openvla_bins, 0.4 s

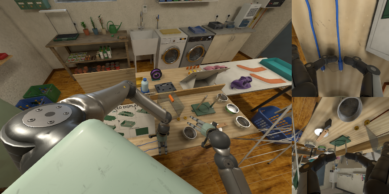R 391 195 634, 35 5 94, -87 -36 34, 21, tips 0 -20 129, 23 103 129, 0 19 131, -23 103 129. L 116 351 793, 1 67 74, -11 -74 67, 13, tips 0 16 128, 23 -103 129, 0 -14 131, -23 -102 129. Base. Camera 837, 0 -63 -78

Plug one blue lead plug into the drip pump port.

128 128 128 128 128 128 42 128 128 128 128 128 128 128 128 128 128 128 128 128 128 128 128 128 128 4 128 125 128 128 128 128 128 134 128 128 128 128 128 128 128
